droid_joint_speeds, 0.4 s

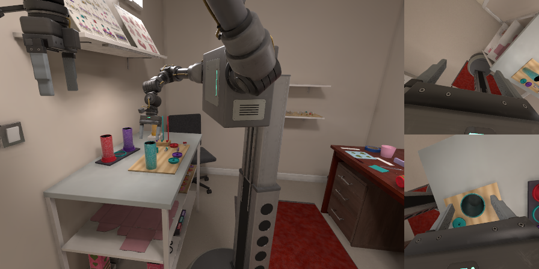R joints 91 63 -112 130 -52 -12 85, 406 -286 1043, 14 33 -93, 91 -40 0, 84. L joints 139 28 -132 88 -77 42 139, 548 320 1348, 0 0 -100, 0 -100 0, 110. Torso joints 904. Base. Camera 347 811 1380, -20 -94 -28, -98 21 2

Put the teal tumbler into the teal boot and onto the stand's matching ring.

[-0.34, -0.06, -0.03, -0.20, 0.25, -0.17, -0.26, 0.24, 0.00, 0.01, 0.00, 0.01, 0.00, 0.00, 0.00, 0.00, 0.000, 0.000, 0.000, 0.000]
